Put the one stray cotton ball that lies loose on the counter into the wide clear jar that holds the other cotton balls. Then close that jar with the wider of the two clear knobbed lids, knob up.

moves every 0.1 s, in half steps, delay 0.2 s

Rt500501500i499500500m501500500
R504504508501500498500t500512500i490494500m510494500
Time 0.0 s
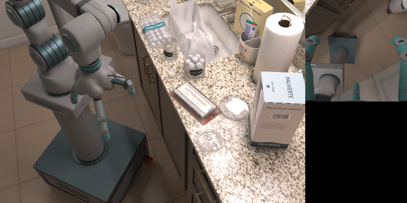C552 R447693398500600498422498437184t500394679i591553679m409553679e380618483

R511512523503502495500
R520524541507504490500t500511499i491495499m509495499
R529534560510506483500t500507499i491495499m509495499
R537542573512506479500t500506500i490494500m509494500
R539544579512506479500t500506500i490494500m510494500
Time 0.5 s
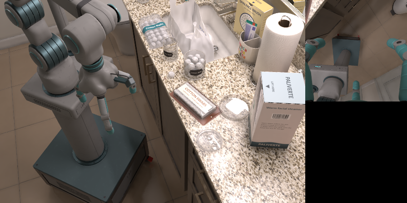C552 R450697405505600501421505439166t500408679i580546679m420546679e378618485

R540546582513506478500t500506500i489494500m511494500
R540546582515506476500t500507500i490494500m510494500
R540548582516506477500t500507500i490494500m510494500
R540548582515508479500t500508500i489494500m511494500
R540548582513508478500t500509500i490494500m511494500
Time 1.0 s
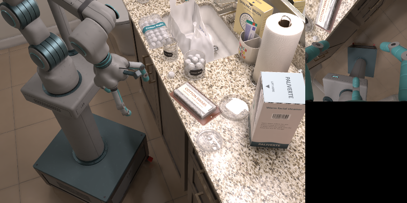C552 R462710427525596512421528445135t500418679i565537679m435537679e369619490

R540548582515506476500t500509500i490494500m510494500
R540548582516506477500t500509500i490494500m510494500
R541548583513508478500t500509500i490494500m510494500
R541548583513508478500t500511500i490494500m510494500
R540548582515506476500t500512500i490494500m510494500
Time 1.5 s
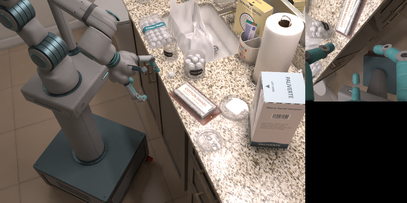C552 R474723450544587522425549456103t500431679i550529679m450529679e362621492

R540548582515506476500t500512500i489494500m511494500
R540548582515506476500t500512500i489494500m511494500
R539546579513506478500t500512500i489494500m511494500
R536544574514506480500t500512500i495497500m505497500
R529534560512506484500t500512500i495497500m505497500
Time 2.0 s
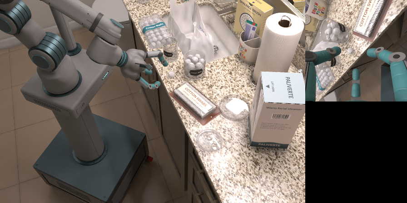C552 R485736473562573528435568467068t500449679i535520679m465520679e362623488

R520524541508504486500t500512500
R513512524t500503499i494497498m506497498
Rt500511495i483490492m517490492
Rt500504499i495497498m505497498
Rt500513496i488493494m512493494
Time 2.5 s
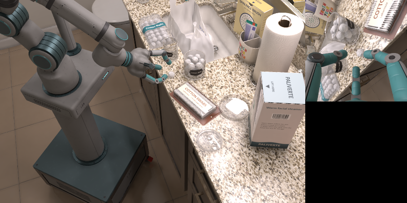C552 R491743485571564530442577475046t500464678i527516678m473516678e367625485

Rt500498503i510505504m491505504
R504504501i509505504m491505504
R509510504501500498500
R515516506t500498501
R520520507
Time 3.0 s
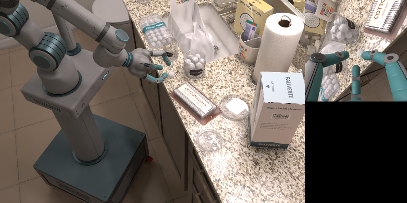C552 R492743485571563530442577475040t500469678i525514678m475514678e368625485

R523522509
R523524509
R518520506
R514514505
R508508503
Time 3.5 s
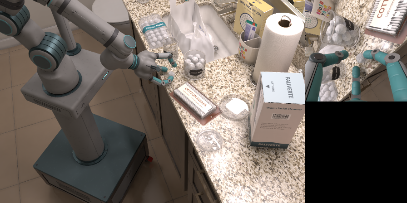C552 R498749487571563531442578475045t500467679i528516679m472516679e377627483

hold
hold
hold
Rt500501500i499500500m501500500
Rt500512500i490494500m510494500
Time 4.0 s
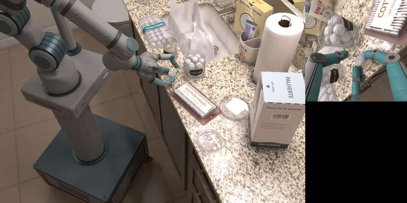C552 R499751488572563531442578475045t500467679i528516679m472516679e380628482

hold
Rt500512500i489494500m510494500
Rt500502499i497498499m503498499
Rt500505498i493496497m507496497
Rt500502499i497499498m503499498
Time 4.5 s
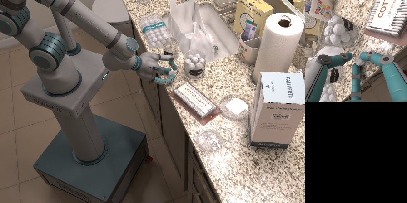C552 R499751488572563531442578475022t500480679i519510679m481510679e380628482

Rt500505499i493497497m507497497
Rt500506498i491496496m509496496
Rt500506497i490495495m510495495
Rt500498501i500501501m499501501
Rt500499501i498500499m502500499
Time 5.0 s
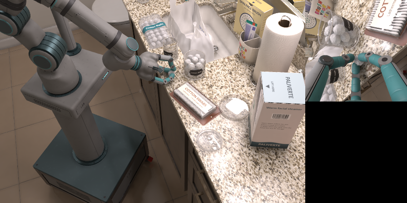C552 R499751488572563531442578475011t500486677i514507677m486507677e380628482

Rt500502499i494498497m506498497
R502488501t500505497i491496495m509497495
R502472501t500504498
R507448500
R513426502500498500500
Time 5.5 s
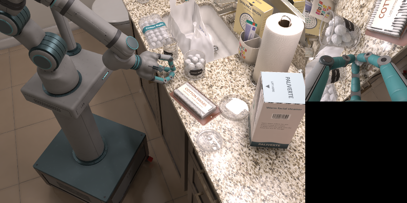C552 R499749488572563530442578475008t500488675i513506676m487506676e379628482

R527414507501498498500
R542414510m507498497
R564430513
R583456517501498498500
R590482522
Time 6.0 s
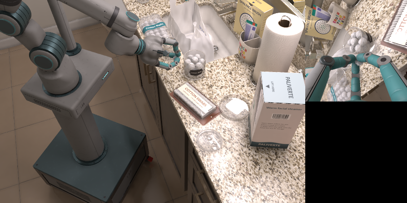C552 R507728489572562531443579475007t500488676i513505676m487506676e372622483

R587500520t500502499
R564512513500500497500
R536522508
R515518503
R504510501501500498500
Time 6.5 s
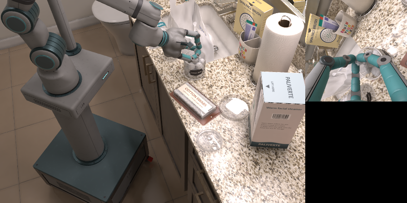C552 R527726494572562532444579474006t500488675i513505676m487506676e390621482

hold
hold
hold
Rt500499500i495499498m505499498
Rt500493502i502503500m498503500
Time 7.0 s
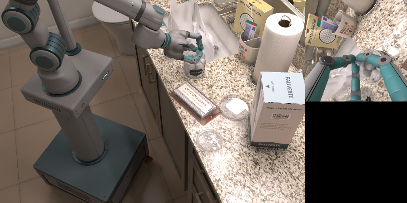C552 R529728494572561533445579475006t500489675i513505676m487506676e394622481

Rt500486503i509508502m491507502
Rt500486503i511508502m490508502
Ri510508502m490507502
Ri506504501m494504501
Ri502501500m498501500
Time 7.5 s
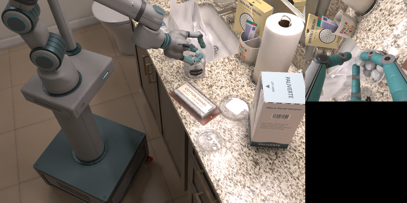C552 R529728494572561533445579475030t500475679i521512678m479512678e394622481

hold
R499492492500502500500i499499500
R498480482500506500500
R495478455501512498500
R494490422501516498500
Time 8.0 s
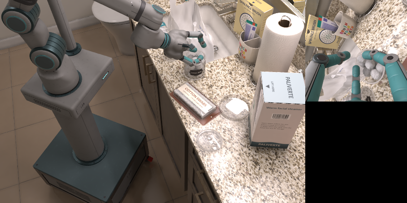C552 R529727493573561532444579476037t500473679i525514679m475514679e393622481

R492500401500518500500
R492508394500520500500
R491512391498520499500
R491514391498520499500
R490516393498518499500
